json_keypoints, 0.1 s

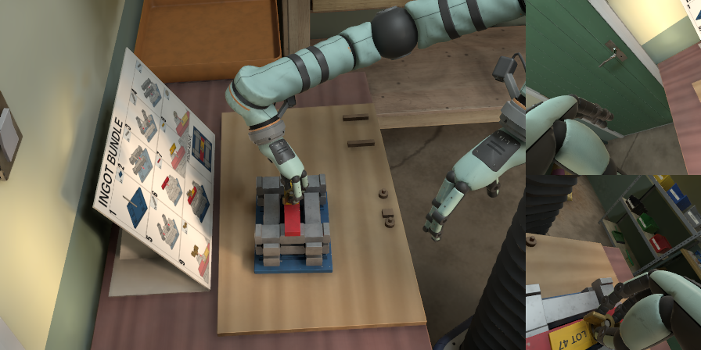R 494 -369 135, 0 0 -100, 1 100 0, 7, tips 13 28 104, 24 44 104, 4 51 105. L 469 -36 402, 0 0 -100, -100 0 0, 81, tips 13 10 103, 18 -89 104, 3 -90 105. Base. Camera 885 228 962, -33 -59 -74, -84 54 -5
{"right": {"points": [493.6, -369.9, 255.1, 493.7, -383.1, 135.0, 494.0, -355.9, 135.1], "thumb": [13.0, 27.6, 103.8], "index": [24.3, 44.4, 103.8], "middle": [4.0, 50.5, 105.2]}, "left": {"points": [469.3, -36.3, 522.5, 418.7, -36.0, 402.6, 519.3, -36.0, 402.3], "thumb": [12.7, 10.3, 103.3], "index": [17.8, -89.0, 104.3], "middle": [3.4, -89.5, 105.3]}, "base": [0.0, 0.0, 0.000]}

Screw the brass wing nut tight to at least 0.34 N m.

{"right": {"points": [493.5, -369.2, 255.7, 493.7, -378.7, 135.7, 493.8, -358.7, 135.8], "thumb": [15.8, 54.5, 91.3], "index": [17.1, 33.2, 98.0], "middle": [3.7, 39.4, 100.2]}, "left": {"points": [468.7, -35.7, 522.8, 418.0, -35.5, 403.0, 518.6, -35.5, 402.6]}, "base": [-0.1, 0.0, 0.000]}
